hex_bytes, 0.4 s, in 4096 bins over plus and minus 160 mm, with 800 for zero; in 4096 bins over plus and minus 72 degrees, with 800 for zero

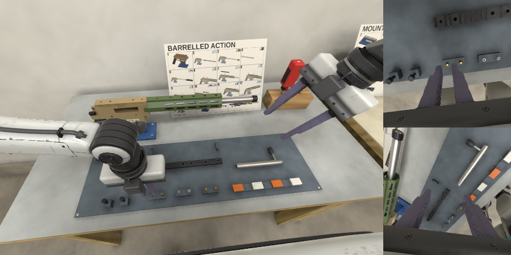R 229 323 279, -36 92 12, 41 28 -87, 66. L -125 480 152, 0 100 0, 99 0 11, 19. Base. Head -6 51. Camera 1345, 0 78 63, 100 0 0

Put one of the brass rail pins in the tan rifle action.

8008008008008008007B880780D9428017F9807D8F800800800800800
